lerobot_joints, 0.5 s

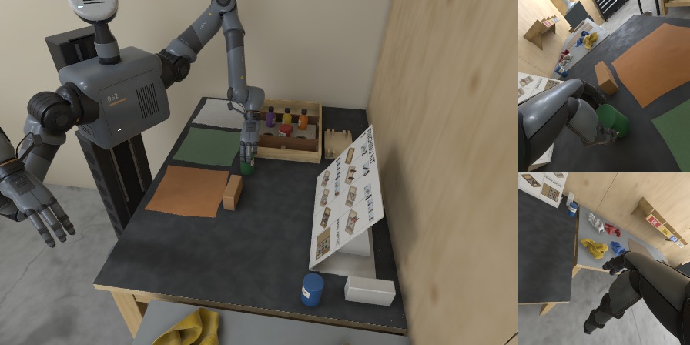R joints -5 36 58 133 -117 115 173, 337 -401 1067, 0 0 -100, 100 0 0, 96, tips 17 -13 122, 29 106 123, 6 107 125, -18 107 121. L joints -9 125 -15 142 122 -13 -34, 381 261 898, 0 0 -100, -57 82 0, 45, tips 17 -14 124, 26 -76 124, 6 -76 124, -13 -40 60. Torso joints 641. Base. Camera 1054 -528 1679, -47 61 -64, 78 62 1
{"right_j1.pos": -5.1, "right_j2.pos": 35.8, "right_j3.pos": 58.2, "right_j4.pos": 133.1, "right_j5.pos": -117.2, "right_j6.pos": 115.3, "right_j7.pos": 172.5, "right_grip.pos": 100, "right_thumb_x.pos": 16.8, "right_thumb_y.pos": -12.7, "right_thumb_z.pos": 121.9, "right_index_x.pos": 29.1, "right_index_y.pos": 106.0, "right_index_z.pos": 123.5, "right_middle_x.pos": 5.6, "right_middle_y.pos": 107.0, "right_middle_z.pos": 124.6, "right_ring_x.pos": -18.0, "right_ring_y.pos": 106.8, "right_ring_z.pos": 121.1, "left_j1.pos": -9.5, "left_j2.pos": 125.1, "left_j3.pos": -14.5, "left_j4.pos": 142.2, "left_j5.pos": 122.1, "left_j6.pos": -12.7, "left_j7.pos": -34.0, "left_grip.pos": 47, "left_thumb_x.pos": 16.8, "left_thumb_y.pos": -14.5, "left_thumb_z.pos": 123.6, "left_index_x.pos": 26.2, "left_index_y.pos": -76.0, "left_index_z.pos": 124.3, "left_middle_x.pos": 5.6, "left_middle_y.pos": -76.0, "left_middle_z.pos": 124.1, "left_ring_x.pos": -13.3, "left_ring_y.pos": -40.2, "left_ring_z.pos": 59.6, "t1.pos": 640.8, "forward.pos": 0.0, "left.pos": 0.0, "turn_left.pos": 0.0}

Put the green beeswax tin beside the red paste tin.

{"right_j1.pos": -5.1, "right_j2.pos": 35.8, "right_j3.pos": 58.2, "right_j4.pos": 133.1, "right_j5.pos": -117.2, "right_j6.pos": 115.3, "right_j7.pos": 172.6, "right_grip.pos": 100, "right_thumb_x.pos": 16.8, "right_thumb_y.pos": -12.7, "right_thumb_z.pos": 121.9, "right_index_x.pos": 29.1, "right_index_y.pos": 105.9, "right_index_z.pos": 123.5, "right_middle_x.pos": 5.6, "right_middle_y.pos": 107.0, "right_middle_z.pos": 124.6, "right_ring_x.pos": -18.0, "right_ring_y.pos": 106.8, "right_ring_z.pos": 121.1, "left_j1.pos": 6.0, "left_j2.pos": 126.7, "left_j3.pos": -23.2, "left_j4.pos": 142.4, "left_j5.pos": 132.8, "left_j6.pos": -18.7, "left_j7.pos": -40.1, "left_grip.pos": 32, "left_thumb_x.pos": 18.7, "left_thumb_y.pos": -37.2, "left_thumb_z.pos": 119.6, "left_index_x.pos": 25.3, "left_index_y.pos": -63.9, "left_index_z.pos": 122.3, "left_middle_x.pos": 5.6, "left_middle_y.pos": -64.9, "left_middle_z.pos": 121.2, "left_ring_x.pos": -13.3, "left_ring_y.pos": -41.6, "left_ring_z.pos": 57.0, "t1.pos": 640.9, "forward.pos": -0.2, "left.pos": 0.0, "turn_left.pos": 0.0}
